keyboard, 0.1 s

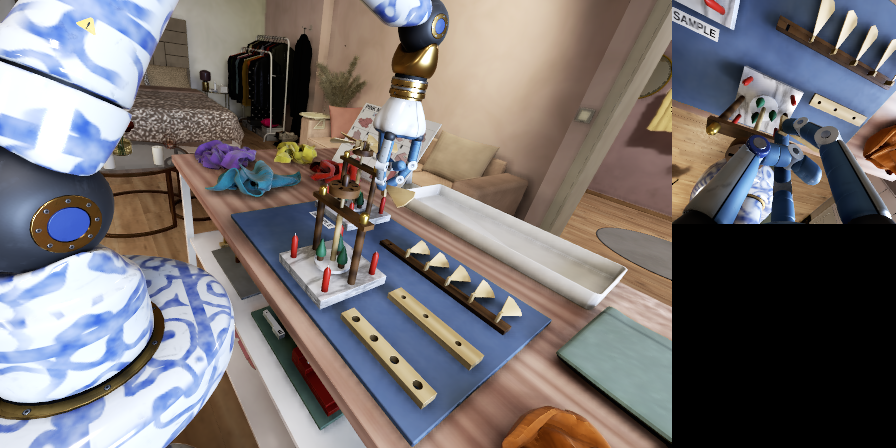R 123 186 549, -1 100 -1, 50 0 -86, 14, tips 0 27 99, 6 3 146, -11 3 148. Base. Camera 408, 7 47 88, 99 -14 0

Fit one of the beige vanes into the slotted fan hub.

> a6 r6 s3 e4 x14
